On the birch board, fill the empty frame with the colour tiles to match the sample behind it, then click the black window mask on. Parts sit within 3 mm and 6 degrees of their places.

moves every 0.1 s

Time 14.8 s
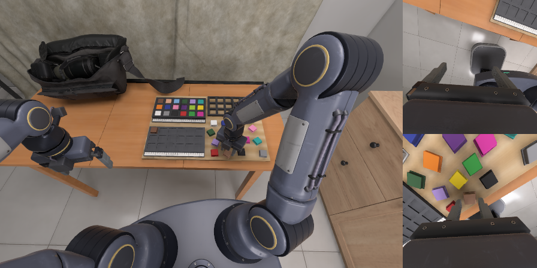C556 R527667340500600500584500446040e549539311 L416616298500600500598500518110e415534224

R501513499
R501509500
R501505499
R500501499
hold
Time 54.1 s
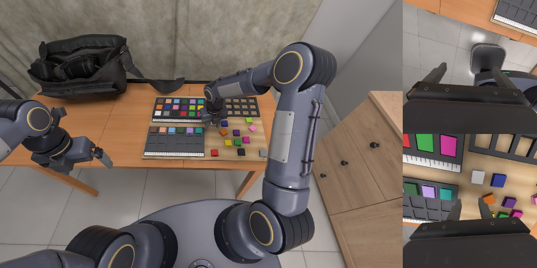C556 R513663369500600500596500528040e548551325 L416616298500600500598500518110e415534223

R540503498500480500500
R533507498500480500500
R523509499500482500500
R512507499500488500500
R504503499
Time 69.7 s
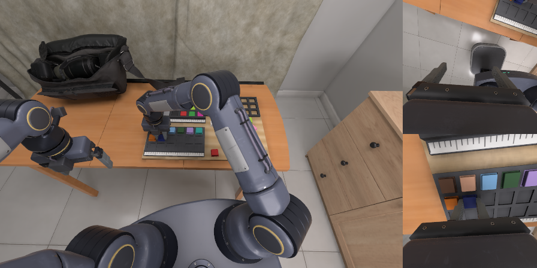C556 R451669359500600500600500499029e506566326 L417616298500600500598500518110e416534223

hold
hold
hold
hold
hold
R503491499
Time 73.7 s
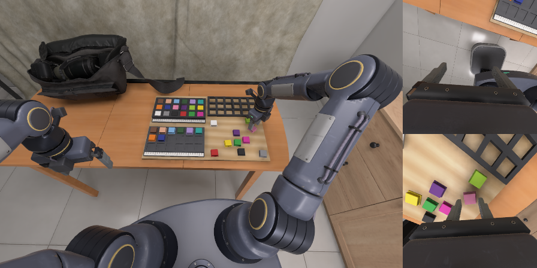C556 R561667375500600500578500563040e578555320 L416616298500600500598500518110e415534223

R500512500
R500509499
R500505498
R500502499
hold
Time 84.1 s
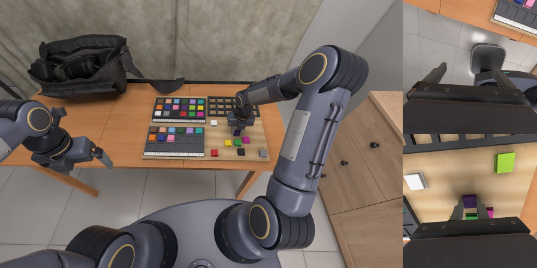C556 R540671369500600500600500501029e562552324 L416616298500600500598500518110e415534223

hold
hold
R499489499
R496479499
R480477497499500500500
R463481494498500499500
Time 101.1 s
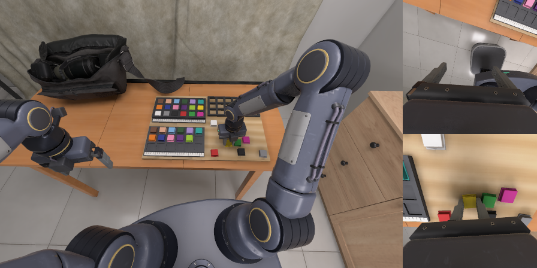C556 R529671354500600500599500514029e558548321 L416616298500600500598500518110e415534223

R500489499
R496479500500501500500
R481475502499503499500
R465481504498505497500
R455488506497506496500
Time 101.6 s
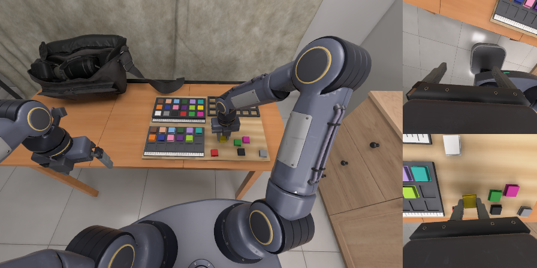C556 R520663355503600498600497509029e555545318 L416616298500600500598500518110e415534224

R453495506497506496500
R451499506497507497500
R453502505497506497500
R461505505498504498500
R471507504
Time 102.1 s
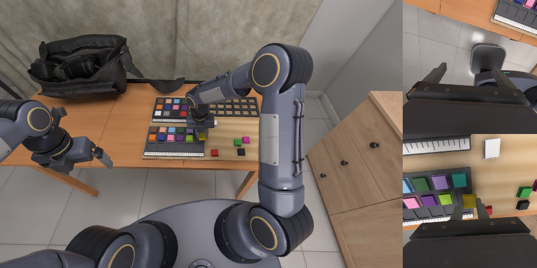C556 R498664358508599492600492500029e537551324 L416616298500600500598500518110e416534223

R485505502
R495502500
hold
hold
R501506500
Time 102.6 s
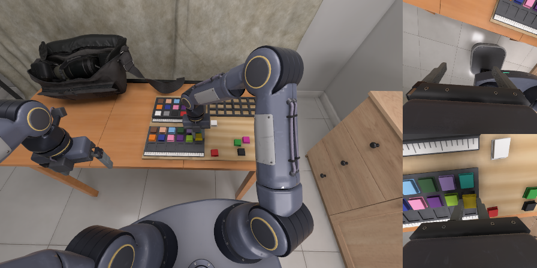C556 R495665358508599493600492500029e534552326 L416616298500600500598500518110e416534223

R500512500
R499511501500500501500
R498505502502500502500
R499502501505500505500
R501502500507500507500
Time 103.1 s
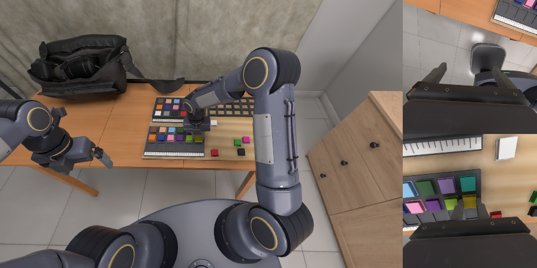C556 R494669359503600496600497499029e534554327 L416616298500600500598500518110e416534223

R501502500505500505500
R500501500503500502500
R500500500
hold
R500500500500500500510
R500500500500500500506
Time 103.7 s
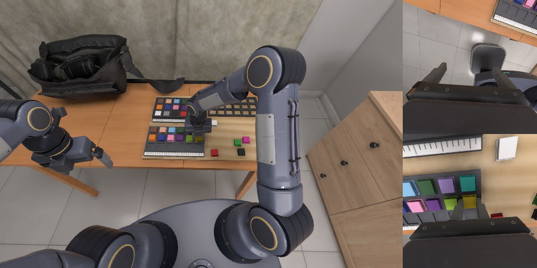C556 R494669359500600500600500499029e535552326 L416616298500600500598500518110e416534224

hold
hold
hold
hold
hold
hold
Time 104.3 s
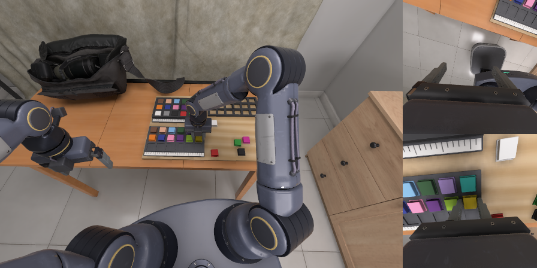C556 R494670359500600500600500499035e535553326 L416616298500600500598500518110e416534223

R501490500
R504482503500500500505
R512482514
R522488525500499500500
R527493532500498500500e522508509
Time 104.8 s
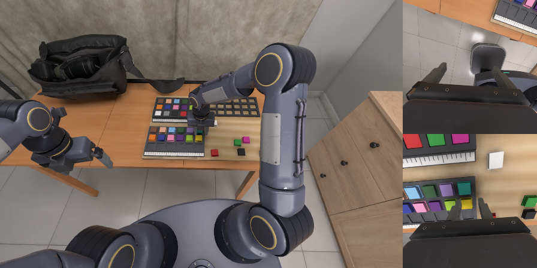C556 R499664364500600500600500500040e540551325 L416616298500600500598500518110e416534223

R529497534
R528501534500499500500
R527503532500499500500
R522506525
R515509517501499500500
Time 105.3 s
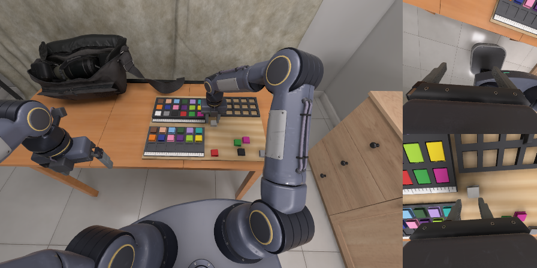C556 R512664381500600499600500502040e548557331 L416616298500600500598500518110e415534223

R507507509
R503503503
hold
hold
hold
hold
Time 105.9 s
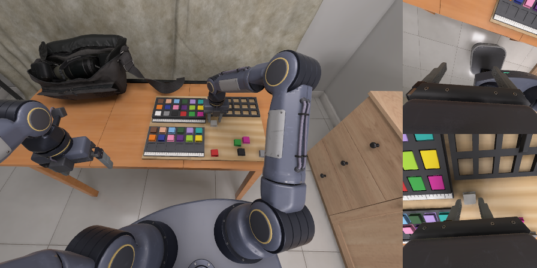C556 R513666383500600500600500503040e548559332 L416616298500600500598500518110e415534223

R500505499
R500510500
R501512500
R501509500
R501506499
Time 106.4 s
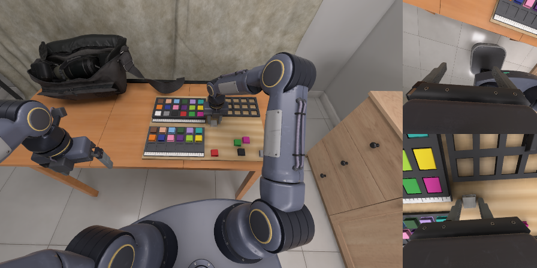C556 R513671383500600500600500503040e547561334 L416616298500600500598500518110e415534223

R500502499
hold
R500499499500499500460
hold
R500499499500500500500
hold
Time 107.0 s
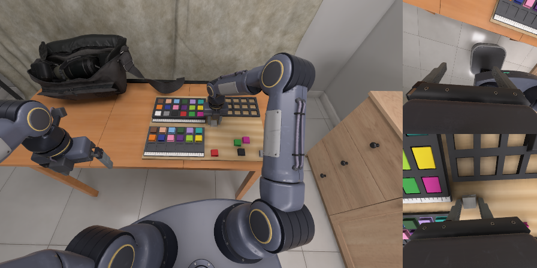C556 R513671383500600500600500504040e547562334 L416616298500600500598500518110e415534223

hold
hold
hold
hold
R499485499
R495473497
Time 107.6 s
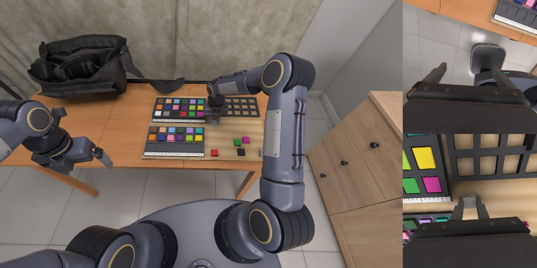C556 R513670383500600500600500503029e547561333 L416616298500600500598500518110e415534223

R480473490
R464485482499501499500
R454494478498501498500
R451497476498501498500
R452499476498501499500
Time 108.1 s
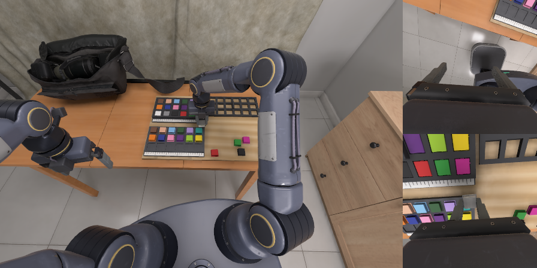C556 R496662375502600498600498502029e537557330 L416616298500600500598500518110e416534223

R453499477498501499500
R453499477
R452499476499500499500e469507497
R453499477499501499500
R453500477498501499500
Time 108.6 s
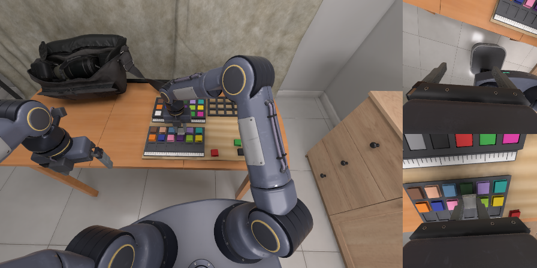C556 R471662363505600496600495501029e521559328 L416616298500600500598500518110e416534223

R453500477498501499500
R454500478
R452500477499500499500
R456502478499500499500
R463505481
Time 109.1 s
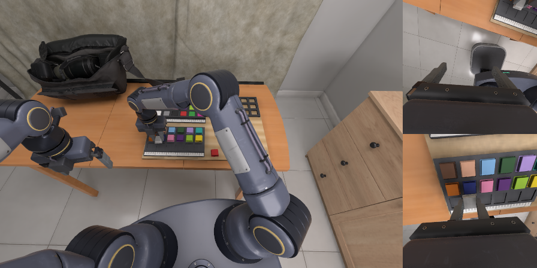C556 R447662351507599493600493500029e503565323 L417616298500600500598500518110e416534223

R473507486500501500500
R486505493
R495502497
hold
hold
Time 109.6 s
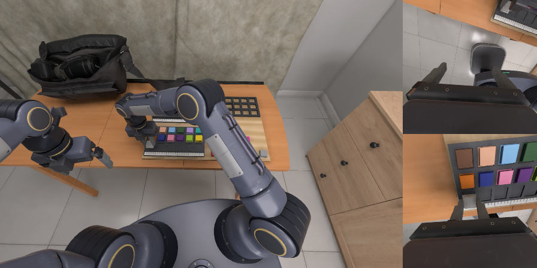C556 R440665348507599493600493499029e498569321 L417616298500600500598500518110e416534223

R501505499
R501511499
R500510501
R499505502501499501500
R500502501505499505500
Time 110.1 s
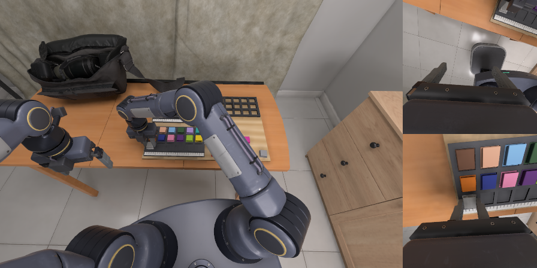C556 R440668348507600494600493500029e497571322 L417616298500600500598500518110e416534223

R501502499507500507500
R501501499505500506500
R501500499
hold
hold
R501499499501500500510
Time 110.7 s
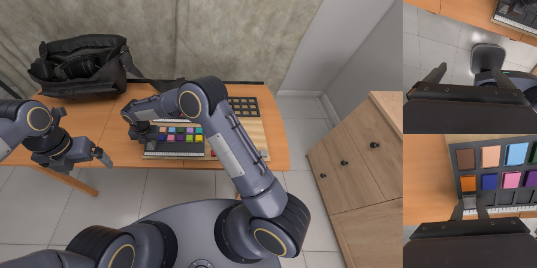C556 R440669348500600499600500500029e499567321 L417616298500600500598500518110e416534223

R501499499501500500506
R501499499500500500500
hold
hold
hold
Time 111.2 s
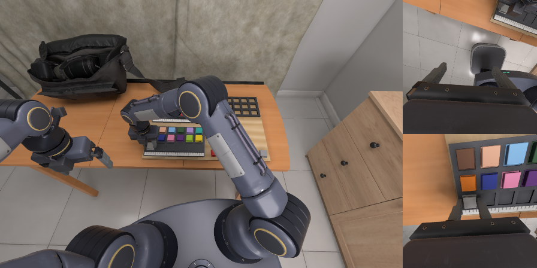C556 R440669348500600500600500500035e499567321 L417616298500600500598500518110e416534223

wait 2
R502491500
R508483500500500500505
R526482498500501500500e523479500
R547488496e535473501
R559493495500501500500e541472501
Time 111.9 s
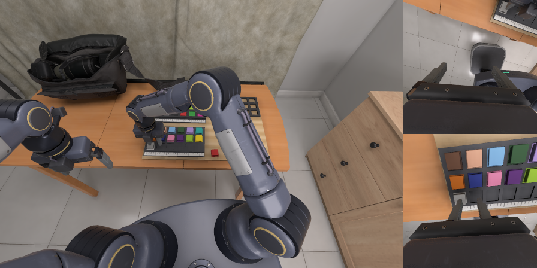C556 R449663348500600500600500499037e507559321 L417616298500600500598500518110e416534223

R561496495500502500500
R561498495
R561499495
R561500495500501500500
R561500496500502500500
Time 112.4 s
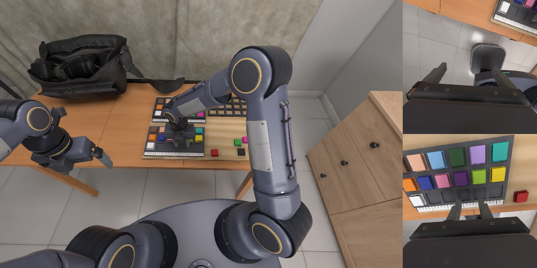C556 R480663346500600500600500497040e527548319 L416616298500600500598500518110e416534223

R560499495500502499500
R560499495
R559499495500501500500
R561500496500502500500
R561500495
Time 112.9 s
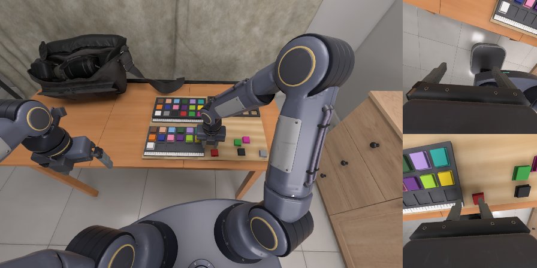C556 R510663344500600500600500494040e546541314 L416616298500600500598500518110e415534223

R561500495500501499500
R560499495500501499500
R560499496500502500500
R560499495
R561500495500502500500
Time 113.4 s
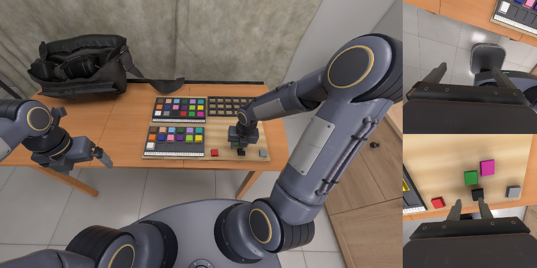C556 R541663343499600500600501492040e564538306 L416616298500600500598500518110e415534224

R560501495
R557503495500501499500
R547506496500501499500
R534509497e515506500
R518507499
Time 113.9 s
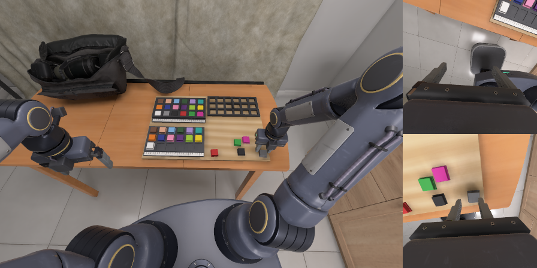C556 R566665341500600500599500490040e575540301 L416616298500600500598500518110e415534224

hold
hold
hold
hold
hold
R499500499
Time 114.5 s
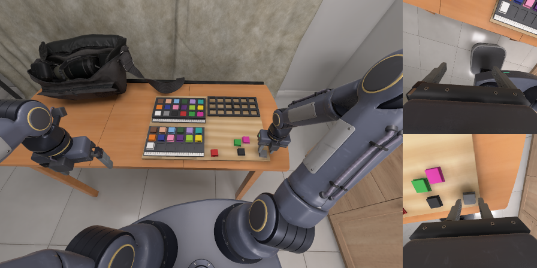C556 R568666341500600500599500490040e576540302 L416616298500600500598500518110e415534224

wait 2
R500499499
hold
R500500499
R500505499500502500500
R500510499500503500500
R500512499
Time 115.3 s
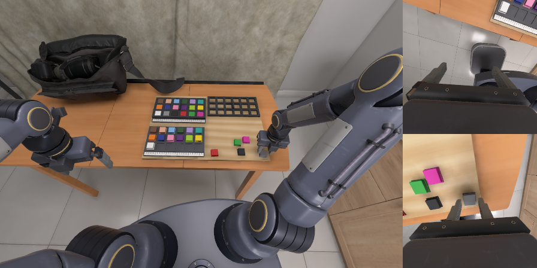C556 R568668341500600500599500487040e575541304 L416616298500600500598500518110e415534224

R500510499500501500500
R500505499
R500501500
hold
R500500499500500500460
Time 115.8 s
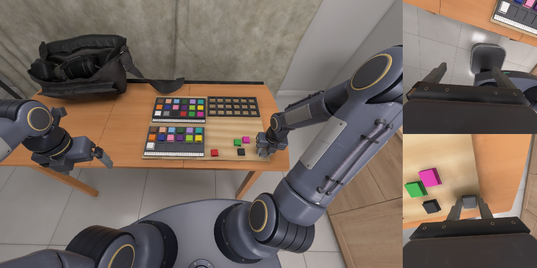C556 R568671341500600500599500487040e575543306 L416616298500600500598500518110e415534224

hold
hold
R500499499
hold
hold
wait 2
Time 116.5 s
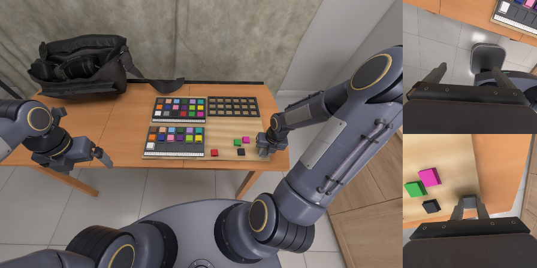C556 R568671341500600500599500486029e575543306 L416616298500600500598500518110e415534224

R499489499
R495480500
R479476501500499500500
R461481502
R449488503499498499500
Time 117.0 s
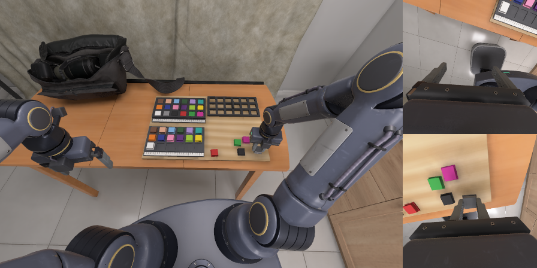C556 R557663342501600500599499487029e572539301 L416616298500600500598500518110e415533224

R447494503499498499500
R446498503499498499500
R446499503499498499500
R444500503499498499500
R445500503499498500500
